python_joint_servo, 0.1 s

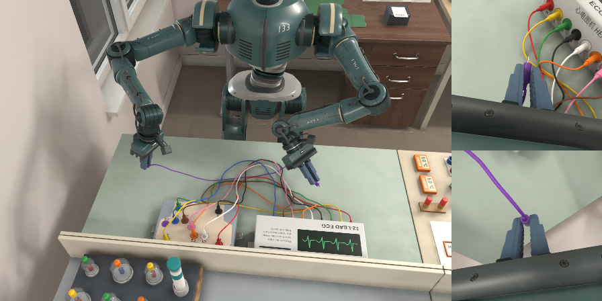R joints 88 56 -92 92 75 -90 -31, 513 -359 172, 9 -23 -97, 92 -36 17, 11. L joints 80 26 -117 111 37 -105 -39, 451 197 79, 52 57 -64, 73 -68 -1, 11. Torso joints 489. Base. Camera 1301 48 1145, -66 -12 -74, -13 99 -4
right.servo_j([1.528, 0.970, -1.603, 1.609, 1.302, -1.570, -0.535])
right.gripper.move(0.011)
left.servo_j([1.400, 0.450, -2.042, 1.929, 0.654, -1.829, -0.675])
left.gripper.move(0.011)
torso.move(0.489)
base.move(0.000, 0.000, 0.000)

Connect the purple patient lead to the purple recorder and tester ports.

right.servo_j([1.478, 0.952, -1.509, 1.489, 1.410, -1.398, -0.510])
right.gripper.move(0.000)
left.servo_j([1.424, 0.358, -2.073, 1.879, 0.584, -1.710, -0.796])
left.gripper.move(0.000)
